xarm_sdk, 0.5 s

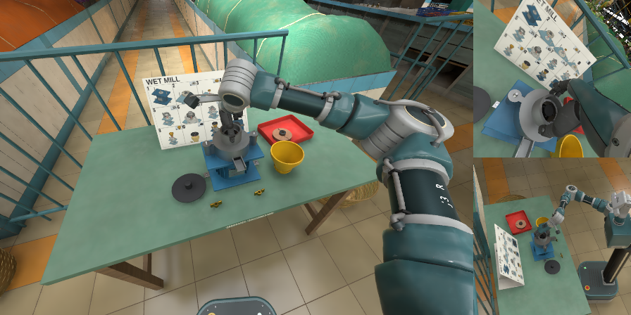R 581 -9 210, 1 -6 -100, 98 19 -1, 73, tips 16 4 125, 24 90 126, 6 93 126, -10 42 56, -22 42 51. Base. Head -3 47. Camera 133 -7 566, 67 -4 -74, -6 -100 0
arm.set_servo_cartesian([581.2, -8.9, 209.8, -179.7, 3.5, 101.0])
arm.set_gripper_position(644)
arm.move_thumb(15.7, 3.9, 124.7)
arm.move_index(24.1, 90.4, 125.6)
arm.move_middle(6.3, 92.8, 125.6)
arm.move_ring(-9.9, 42.1, 56.2)
arm.move_little(-21.9, 41.8, 51.0)
base.move(0.0, 0.0, 0.0)
head.move(-3.5, 47.4)

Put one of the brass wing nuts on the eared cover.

arm.set_servo_cartesian([581.3, -8.8, 235.9, -179.7, 3.5, 101.0])
arm.set_gripper_position(823)
arm.move_thumb(14.6, -7.2, 124.6)
arm.move_index(24.0, 100.7, 125.5)
arm.move_middle(6.3, 100.6, 125.8)
arm.move_ring(-9.8, 40.7, 62.6)
arm.move_little(-20.7, 38.6, 59.6)
